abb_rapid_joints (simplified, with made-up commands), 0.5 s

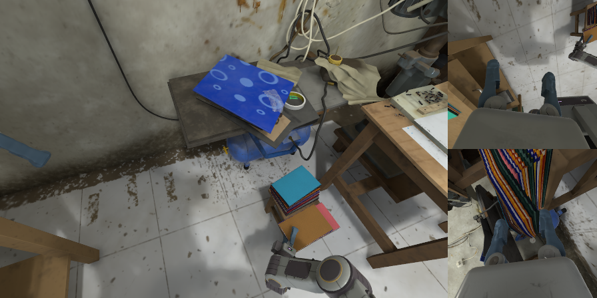R joints 53 14 46 65 44 91 113, 400 -268 312, 83 -51 -23, -11 25 -96, 52. L joints 167 7 -13 70 -27 -88 -5, 413 291 890, 14 -4 -99, -30 -96 0, 72. Torso joints 94. Base. Head -3 54. Camera 233 -4 1127, 58 -3 -81, -5 -100 0
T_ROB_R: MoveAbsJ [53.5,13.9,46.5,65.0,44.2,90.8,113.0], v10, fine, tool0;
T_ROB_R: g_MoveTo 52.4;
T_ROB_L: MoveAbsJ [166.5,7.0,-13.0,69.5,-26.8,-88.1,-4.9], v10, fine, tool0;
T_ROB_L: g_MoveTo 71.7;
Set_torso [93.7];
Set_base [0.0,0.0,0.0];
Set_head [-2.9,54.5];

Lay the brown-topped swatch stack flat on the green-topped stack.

T_ROB_R: g_MoveTo 19.4;
Set_base [-0.1,0.1,0.0];
